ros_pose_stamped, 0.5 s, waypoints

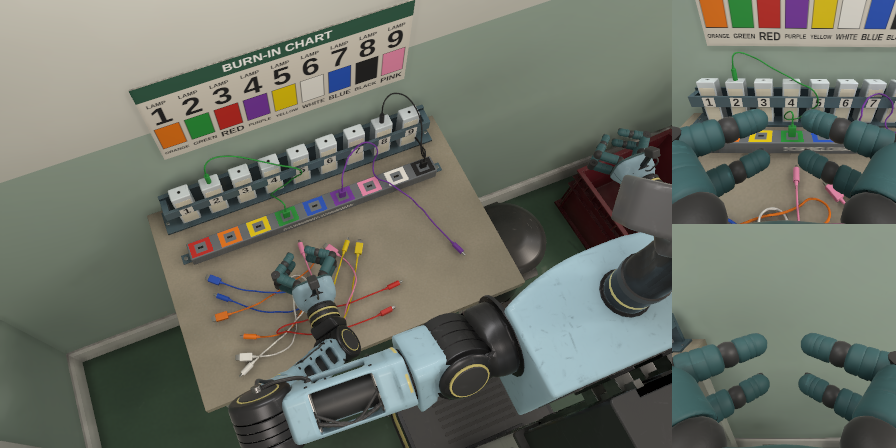R 418 -363 976, 100 0 -8, 0 -100 0, 22, tips 19 -19 109, 19 19 109, -19 19 109, -19 -20 109. L 418 364 976, 100 0 -9, 0 -100 0, 22, tips 19 19 109, 19 -19 109, -19 -19 109, -19 19 109. Base. Camera -44 449 2125, 39 -14 -91, -37 -93 -1
right_pose: {position: {x: 0.4185, y: -0.3628, z: 0.9765}, orientation: {x: 0.735, y: 0.002, z: 0.678, w: 0.001}}
right_gripper: {position: 0.0224}
right_thumb: {thumb_x: 0.0186, thumb_y: -0.0191, thumb_z: 0.1091}
right_index: {index_x: 0.0186, index_y: 0.0195, index_z: 0.1088}
right_middle: {middle_x: -0.0186, middle_y: 0.0193, middle_z: 0.1088}
right_ring: {ring_x: -0.0186, ring_y: -0.0196, ring_z: 0.1088}
left_pose: {position: {x: 0.4176, y: 0.3636, z: 0.9760}, orientation: {x: -0.738, y: 0.001, z: -0.675, w: 0.000}}
left_gripper: {position: 0.0219}
left_thumb: {thumb_x: 0.0186, thumb_y: 0.0193, thumb_z: 0.1092}
left_index: {index_x: 0.0186, index_y: -0.0188, index_z: 0.1089}
left_middle: {middle_x: -0.0186, middle_y: -0.0188, middle_z: 0.1091}
left_ring: {ring_x: -0.0186, ring_y: 0.0191, ring_z: 0.1090}
base: {forward: 0.0000, left: 0.0000, turn_left: 0.000}

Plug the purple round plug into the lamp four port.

right_pose: {position: {x: 0.4185, y: -0.3616, z: 0.9770}, orientation: {x: 0.735, y: 0.002, z: 0.678, w: 0.001}}
right_gripper: {position: 0.0229}
right_thumb: {thumb_x: 0.0186, thumb_y: -0.0192, thumb_z: 0.1095}
right_index: {index_x: 0.0186, index_y: 0.0201, index_z: 0.1087}
right_middle: {middle_x: -0.0186, middle_y: 0.0192, middle_z: 0.1089}
right_ring: {ring_x: -0.0186, ring_y: -0.0200, ring_z: 0.1089}
left_pose: {position: {x: 0.4175, y: 0.3649, z: 0.9755}, orientation: {x: -0.737, y: 0.003, z: -0.676, w: -0.004}}
left_gripper: {position: 0.0218}
left_thumb: {thumb_x: 0.0186, thumb_y: 0.0202, thumb_z: 0.1093}
left_index: {index_x: 0.0186, index_y: -0.0187, index_z: 0.1091}
left_middle: {middle_x: -0.0186, middle_y: -0.0197, middle_z: 0.1090}
left_ring: {ring_x: -0.0186, ring_y: 0.0195, ring_z: 0.1088}
base: {forward: 0.0000, left: -0.0180, turn_left: 0.002}
